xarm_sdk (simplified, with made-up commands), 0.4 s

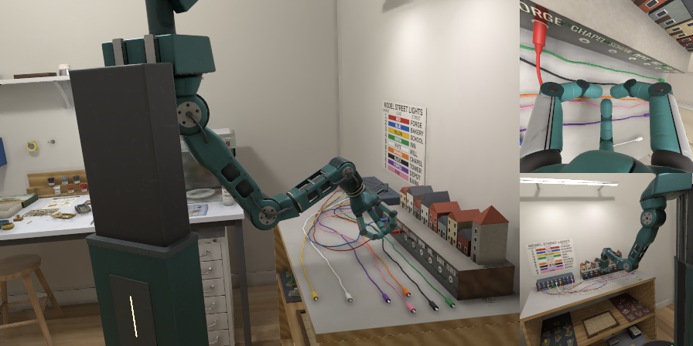R 441 -417 70, -10 -60 -80, -93 -23 29, 15, tips 0 -16 137, 13 8 137, -14 8 137. Base. Camera -766 -664 572, 85 47 -24, 47 -88 -7
arm.set_servo_cartesian([441.3, -417.3, 69.8, 159.9, -32.0, -65.3])
arm.set_gripper_position(84)
arm.move_thumb(0.0, -15.6, 136.9)
arm.move_index(13.5, 7.8, 136.5)
arm.move_middle(-13.7, 7.9, 136.6)
base.move(0.0, 0.0, 0.0)

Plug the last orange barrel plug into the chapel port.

arm.set_servo_cartesian([346.3, -455.0, 67.8, 159.9, -31.5, -87.0])
arm.set_gripper_position(86)
arm.move_index(13.5, 8.2, 136.7)
arm.move_middle(-13.9, 8.1, 137.1)
base.move(-0.1, 0.0, 0.0)
